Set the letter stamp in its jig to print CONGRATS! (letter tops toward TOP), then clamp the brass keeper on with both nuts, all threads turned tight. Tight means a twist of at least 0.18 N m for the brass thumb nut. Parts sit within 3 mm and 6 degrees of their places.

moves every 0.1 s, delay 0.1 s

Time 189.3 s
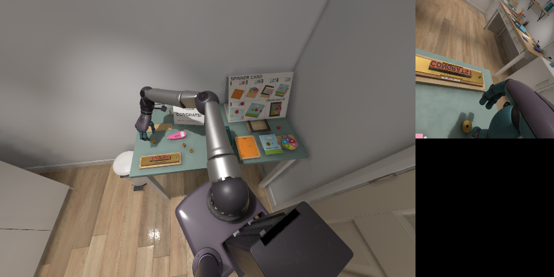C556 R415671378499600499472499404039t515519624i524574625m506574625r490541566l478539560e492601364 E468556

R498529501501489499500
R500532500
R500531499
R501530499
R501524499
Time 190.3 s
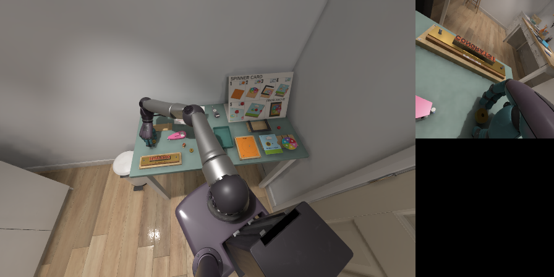C556 R414689379500600500486500401039t515519624i524574625m506574625r490541566l478539560e485613362 E468556

Rt500505500i500495500m500495500
hold
Rt500505500i500495500m500495500
Rt500505500i500495500m500495500
Rt500505500i500495500m500495500
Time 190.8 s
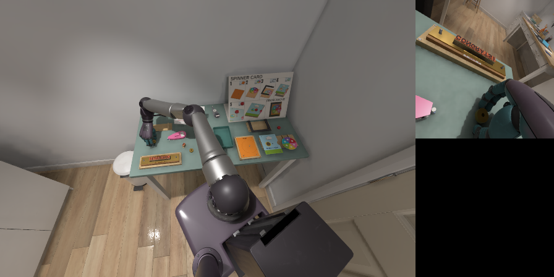C556 R414689379500600500486500401028t515523625i524567625m506567625r490541566l478539560e485613362 E468556

Rt500506500i500495500m500495500
Rt500506500i500495500m500495500
Rt500507500i500495500m500495500
Rt500502499i500495500m500495500
Rt500508498i500498499m500498499r500500499l500500499
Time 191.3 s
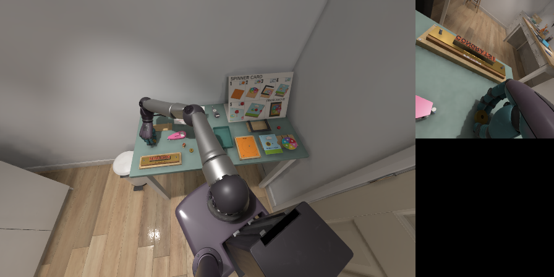C556 R414689379501600500486501401020t515526625i524561626m506561626r490541566l478539560e485612362 E468556

Rt501515496i499496498m500496498r500500497l501500497
Rt502522494i498493497m500494496
R501495499t502520494r500500497
R501488499i499491497m500492496r500500497l501500497
R501475499
